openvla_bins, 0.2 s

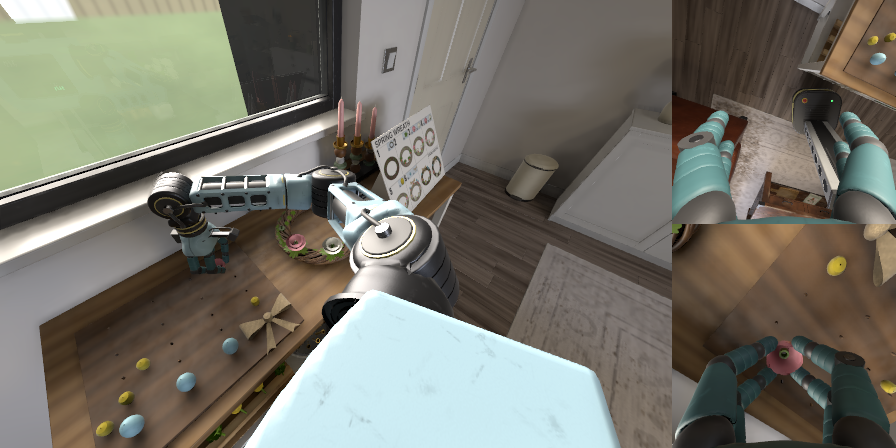R -306 103 591, 0 70 71, 2 71 -70, 13, tips 19 -14 129, 19 16 130, -19 15 130, -19 -16 130. L -389 386 37, 0 70 71, 39 -65 65, 112, tips 19 66 131, 19 -66 131, -19 -66 131, -19 66 131. Base. Head -67 45. Camera 582, 0 -70 -71

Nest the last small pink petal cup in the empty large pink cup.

138 120 131 128 131 131 1 128 128 128 128 127 128 128 128 128 128 128 128 128 128 128 128 128 128 255 128 128 128 128 128 128 128 128 128 128 128 128 128 128 128 128 128
